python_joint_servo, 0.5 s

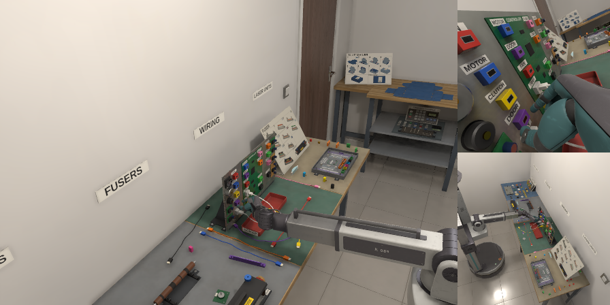R joints 7 84 166 -72 -45 154, 848 -233 971, 89 -21 -40, -21 -98 4, 11, tips 15 26 122, 15 69 123, 6 35 85, -8 30 75, -18 32 67. Torso joints 601. Base. Camera 373 1015 1964, 34 -81 -47, -93 -35 -6
arm.servo_j([0.130, 1.465, 0.166, -1.249, -0.785, 2.693])
arm.gripper.move(0.011)
arm.move_thumb(0.015, 0.026, 0.122)
arm.move_index(0.015, 0.069, 0.123)
arm.move_middle(0.006, 0.035, 0.085)
arm.move_ring(-0.008, 0.030, 0.075)
arm.move_little(-0.018, 0.032, 0.067)
torso.move(0.601)
base.move(0.000, 0.000, 0.000)

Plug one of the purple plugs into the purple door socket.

arm.servo_j([0.125, 1.469, 0.142, -1.196, -0.808, 2.670])
arm.move_middle(0.006, 0.036, 0.087)
arm.move_ring(-0.008, 0.031, 0.078)
arm.move_little(-0.017, 0.032, 0.070)
